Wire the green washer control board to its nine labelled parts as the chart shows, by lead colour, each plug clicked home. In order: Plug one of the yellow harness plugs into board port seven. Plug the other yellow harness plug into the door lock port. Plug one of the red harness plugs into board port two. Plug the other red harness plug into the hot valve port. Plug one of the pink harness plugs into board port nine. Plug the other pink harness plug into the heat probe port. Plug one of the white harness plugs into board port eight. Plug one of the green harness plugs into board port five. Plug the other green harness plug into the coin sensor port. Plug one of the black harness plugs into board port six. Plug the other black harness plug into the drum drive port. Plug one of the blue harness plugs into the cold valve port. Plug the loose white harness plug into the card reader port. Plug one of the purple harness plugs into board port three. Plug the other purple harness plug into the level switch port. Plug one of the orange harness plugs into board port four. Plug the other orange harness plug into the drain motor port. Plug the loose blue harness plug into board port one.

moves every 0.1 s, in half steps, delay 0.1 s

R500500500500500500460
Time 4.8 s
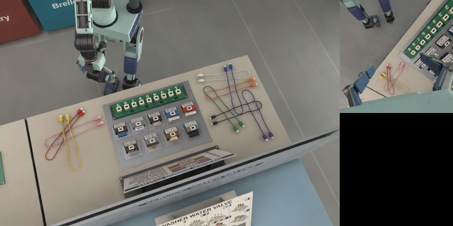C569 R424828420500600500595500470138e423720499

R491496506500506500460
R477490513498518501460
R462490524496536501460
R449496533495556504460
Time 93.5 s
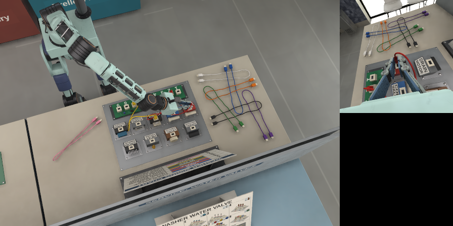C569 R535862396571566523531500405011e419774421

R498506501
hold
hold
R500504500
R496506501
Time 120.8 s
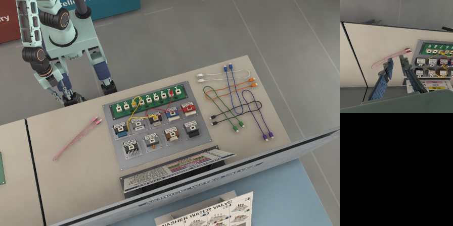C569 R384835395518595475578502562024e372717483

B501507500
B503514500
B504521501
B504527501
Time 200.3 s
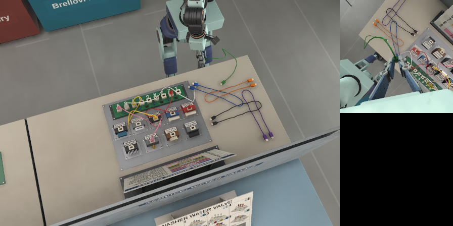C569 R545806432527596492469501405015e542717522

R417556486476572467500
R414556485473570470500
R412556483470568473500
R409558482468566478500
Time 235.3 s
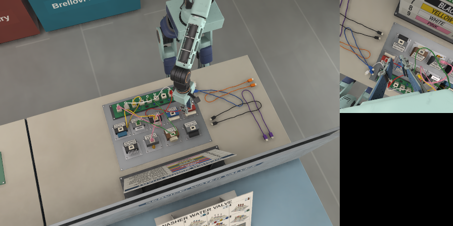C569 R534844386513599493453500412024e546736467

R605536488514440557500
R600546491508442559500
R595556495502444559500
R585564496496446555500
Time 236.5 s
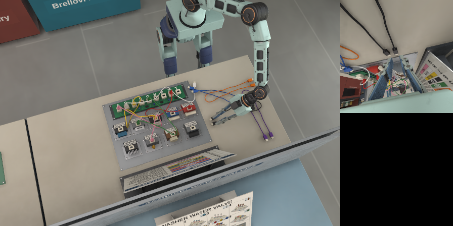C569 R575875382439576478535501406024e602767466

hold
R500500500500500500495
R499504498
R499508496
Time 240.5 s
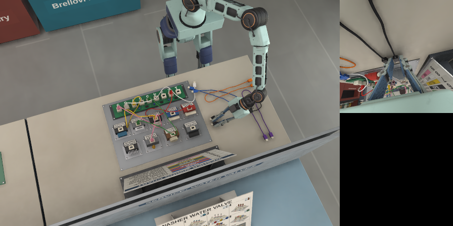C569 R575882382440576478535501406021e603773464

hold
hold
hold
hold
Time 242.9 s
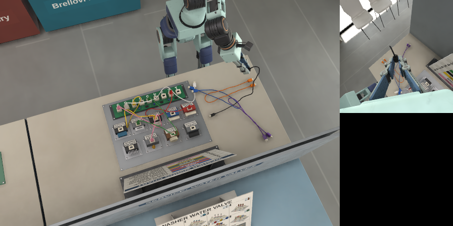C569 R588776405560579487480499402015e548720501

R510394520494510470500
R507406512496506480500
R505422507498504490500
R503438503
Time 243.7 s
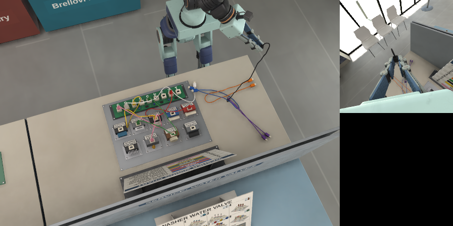C569 R590744410573565479472500404015e544718511

hold
hold
hold
hold
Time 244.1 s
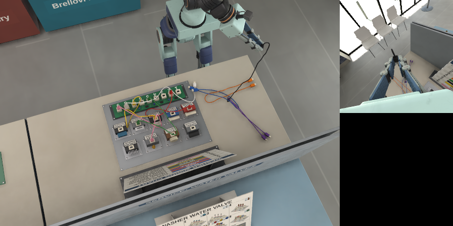C569 R590744410573565479472500404015e544718510

hold
hold
R524490512
R548482524
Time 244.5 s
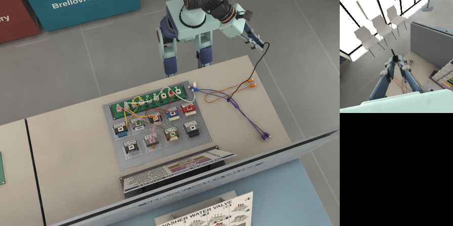C569 R591744410573565479472500404015e544718510

R559486530
R556506527
R553566524499500498500
R550620523
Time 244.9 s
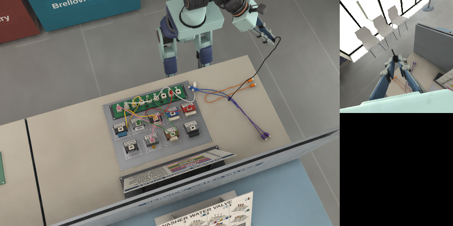C569 R603744415573564478472500404015e544717515

R546610525
R541558522
R535460518
R532386515
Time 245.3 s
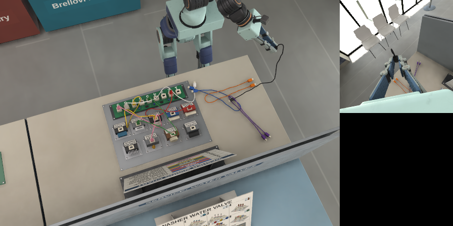C569 R613761420574564478472500404015e543717521

R525380514
R524428512
R523528508
R521610509
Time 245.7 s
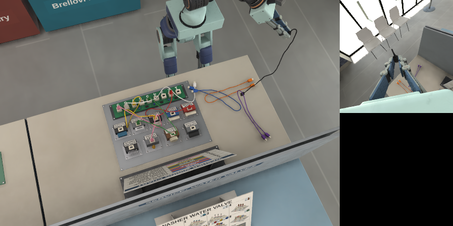C569 R618741423573564478472499404015e543717521

R519620510
R516574509
R514486509
R511408506
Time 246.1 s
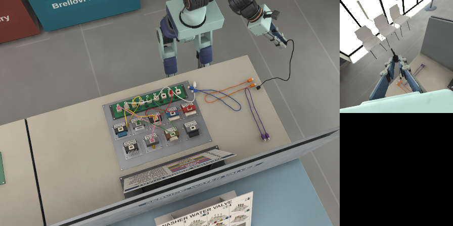C569 R623761425574564478472500404015e542717524

R507386506
R508406503
R504446500
hold
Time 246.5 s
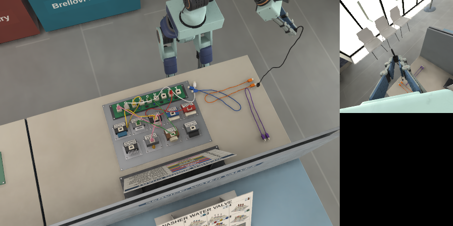C569 R624739426573564478472499404015e543717522

R500500500
hold
hold
hold
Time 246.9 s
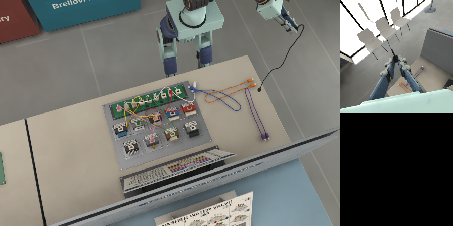C569 R624739426574564478472500404015e544717521

hold
hold
hold
hold
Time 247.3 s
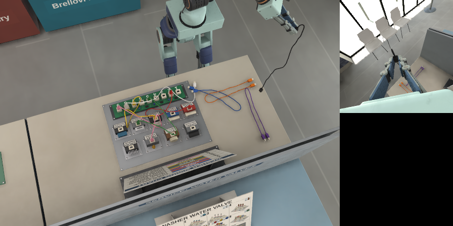C569 R624739426574564478472500404015e544717521

hold
hold
hold
hold
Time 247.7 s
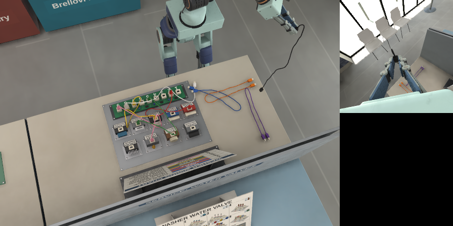C569 R624739426574564478472500404015e544717521

hold
hold
hold
hold
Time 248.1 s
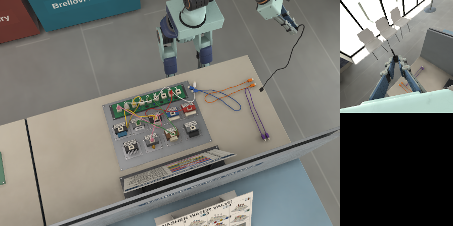C569 R624739426574564478472500404015e544717521

hold
hold
hold
hold
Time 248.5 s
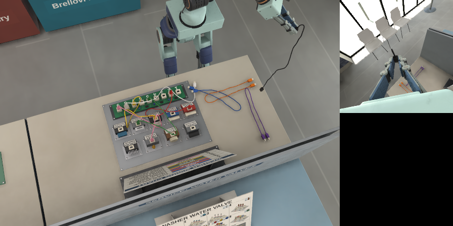C569 R624739426574564478472500404015e544717521

hold
hold
hold
R482500488
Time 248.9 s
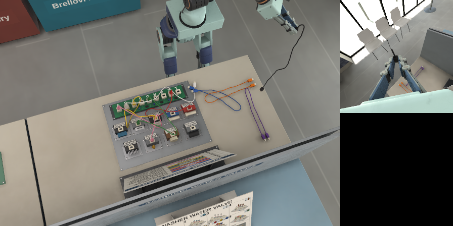C569 R624739426574564478472500404015e544717521

R461500472
R438500458
R420500446
R406498436
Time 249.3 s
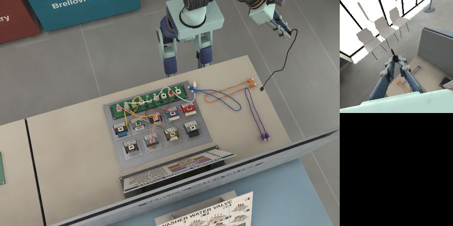C569 R615739419574564478472500404015e544717519

R399500430
R396500427
R397502429
R398512437
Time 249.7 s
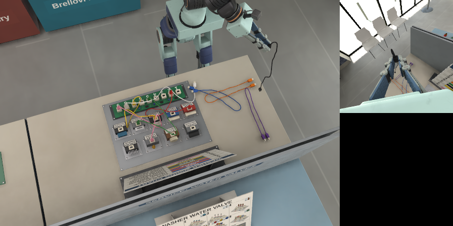C569 R592739404574564479472500404015e546719506

R404530452
R417562481
R433592510
R441606530
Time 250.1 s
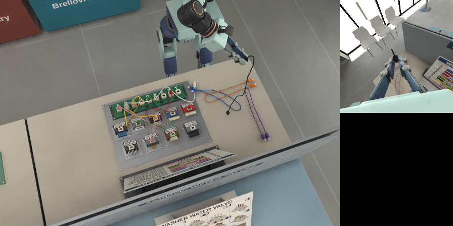C569 R573749396574564479472500404015e543721495

R441608536
R442606538
R440608539
R438604538
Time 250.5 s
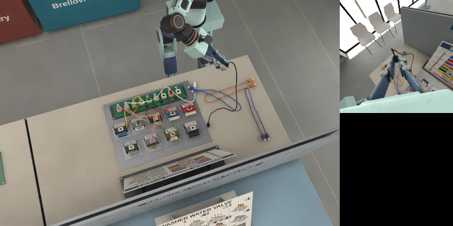C569 R560772404574563478472500404015e541720501

R430602536501502502500
R425596534501508502500
R417592531503514501500
R413586526503518501500
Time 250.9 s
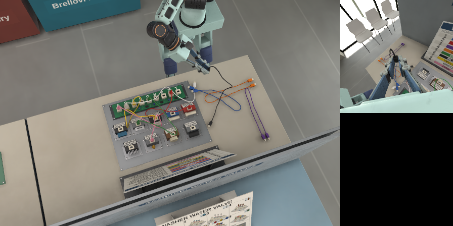C569 R544794412573563475468500405015e538720500

R407582520501524502500
R401578516501528502500
R398574515501532502500
R396572509501536502500
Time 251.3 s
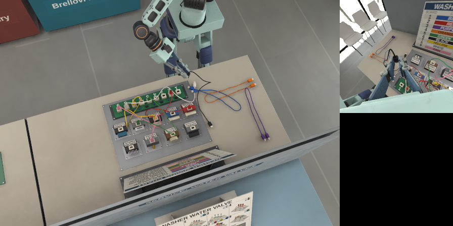C569 R524812416568563462451500413015e533722495

R396568505500538500500
R395568501502540499500
R393568497503542501500
R399570495501544502500
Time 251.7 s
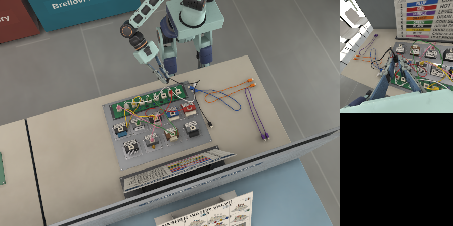C569 R501827417555563445428501430015e525726487

R403574494499544503500
R408584491500544500500
R416590488500540500500e458546450
R435590489501532502500
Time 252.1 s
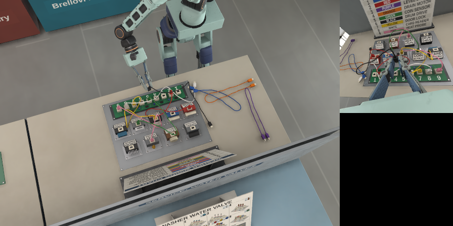C569 R480844416535563431410502456015e515734478

R456584492501522502500
R474574495501512502500
R490560496
R497540497
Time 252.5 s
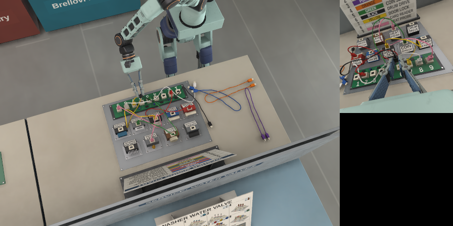C569 R472861414526563427405501468015e506745469

R497526497
R499514498
hold
hold
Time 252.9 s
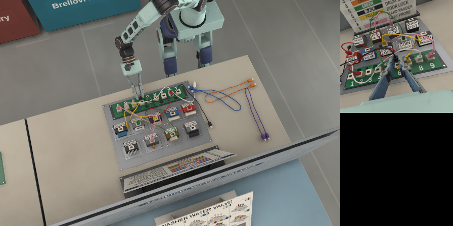C569 R471866414525563427405501468015e503749466

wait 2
R500502500
R502506499
R506510498
R507512497499502498500
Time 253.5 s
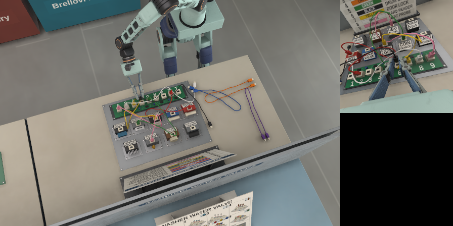C569 R471867414525563427405501468015e503750466

R508512499
R506512500499500498500
R506510500
R506510498
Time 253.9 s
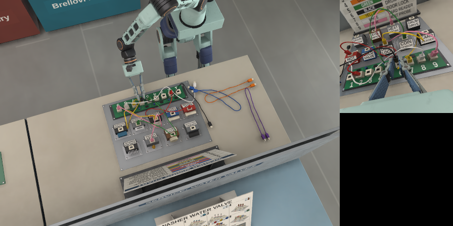C569 R473869414525562426405501469015e503751465

R506512500
R506512500499500498500
R504512500
R502514499
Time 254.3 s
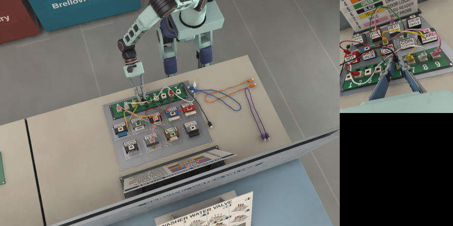C569 R474871413525562426405501469015e502752464

R498510501
R494506502
R491504504
R488502503
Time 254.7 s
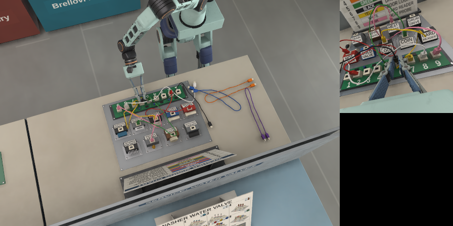C569 R473872414526561425405502469015e501754464

R488502503502500499500
R488502503
R489504504
R489504504
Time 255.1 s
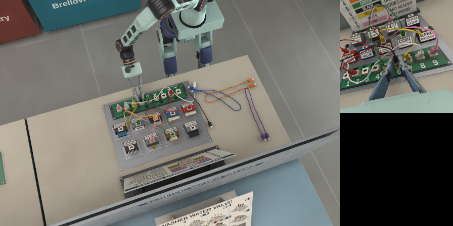C569 R471872414526561426405502468015e499755464

hold
R496506501
R504506499
R507506497
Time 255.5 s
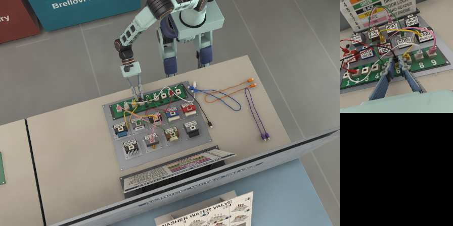C569 R470872415527561425405502468015e499755464

R509506496
R507504497
R504504500
R501506502
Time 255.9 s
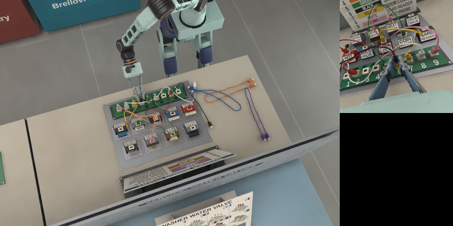C569 R472872414526562426405502469015e500754464

R498506501
R499504498
R500506496
R503506497
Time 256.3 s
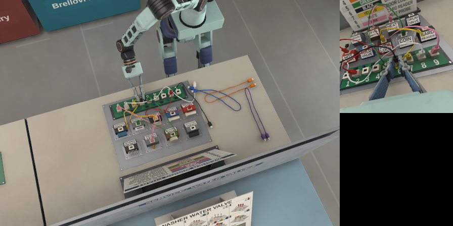C569 R472873414526562426405502469015e500754464

R506506498
hold
R504508499
R502508499
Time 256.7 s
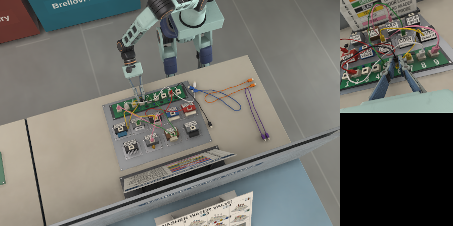C569 R472873414525562426405501469015e500754464

R500508496
hold
R503510492
R506510493
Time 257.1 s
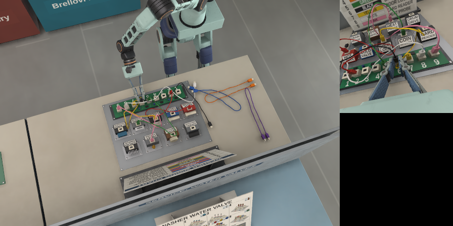C569 R472873414526562426405502469015e500755464

hold
R507510495
R503514497
R503516497
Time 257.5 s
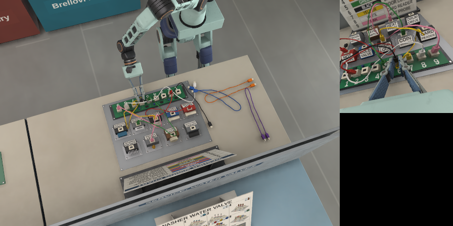C569 R472874414525562425405501469015e500755464

R501518497
R503520497
R503522497
R503524497
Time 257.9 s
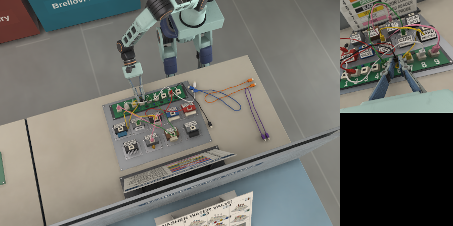C569 R472874414526561425405501469015e499756463

R503522497
R503522497
R503526497
R499502496500500500500
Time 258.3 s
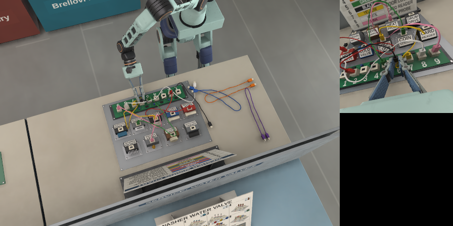C569 R472875414526560424405501468015e498757463

R501502497504500499500
hold
hold
hold
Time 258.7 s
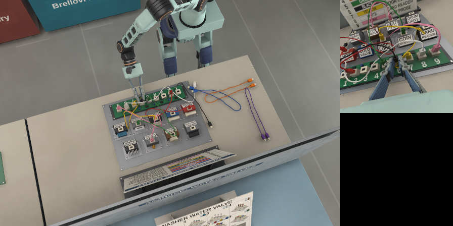C569 R472875414526561425405501468015e499756463

hold
R503504497502500499500
R503502497502500499510
R503502497502500499505
hold
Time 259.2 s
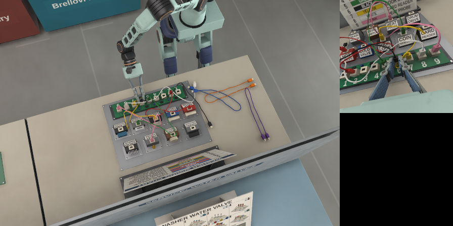C569 R472875414525562426405501469015e499756463

R500504500
hold
R500496500
R500488500
R500490500
